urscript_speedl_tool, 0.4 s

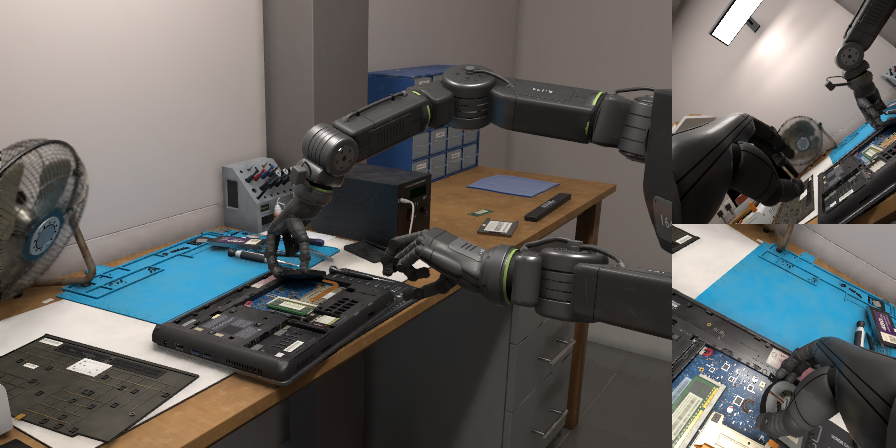R -74 397 1101, 11 91 -40, -79 33 52, 42, tips 15 10 105, 20 63 105, 5 65 105, -8 35 51, -18 34 46. L 79 304 804, -65 64 41, 54 77 -34, 23, tips 13 -22 105, 20 -57 106, 5 -57 105, -8 -34 55, -18 -33 50. Camera 450, 0 28 96, 100 0 0

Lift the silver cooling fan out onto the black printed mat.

speedl(in_tool([-0.005, -0.020, 0.011, -0.19, -0.02, -0.02]), a=5) # right
rq_move(175) # right
set_thumb([0.000, -0.001, -0.002]) # right
set_index([0.000, 0.000, 0.000]) # right
set_middle([0.002, -0.001, 0.000]) # right
set_ring([0.001, 0.002, -0.003]) # right
set_little([-0.001, 0.003, -0.005]) # right
speedl(in_tool([0.001, 0.000, 0.001, 0.00, 0.00, 0.00]), a=5) # left
rq_move(182) # left
set_thumb([0.000, 0.000, 0.000]) # left
set_index([0.000, 0.000, 0.000]) # left
set_middle([0.000, 0.000, 0.000]) # left
set_ring([0.000, 0.000, 0.000]) # left
set_little([0.000, 0.000, 0.000]) # left
